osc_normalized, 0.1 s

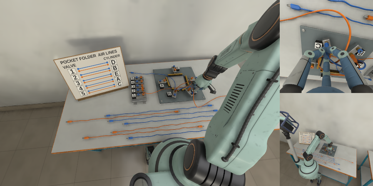R 399 -224 902, 0 1 -100, 31 95 1, 0, tips 0 -5 148, 5 4 148, -8 5 148. Base. Head -5 60. Camera 34 205 1551, 50 -4 -86, -9 -100 0

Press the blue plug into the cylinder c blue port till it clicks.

[-0.001, -0.001, -0.013, 0.000, 0.000, 0.000, 0.42, 0.000, -0.006, 0.007, 0.007, 0.004, 0.014, -0.008, 0.004, 0.011, 0.000, 0.000, 0.000, 0.000, 0.000]
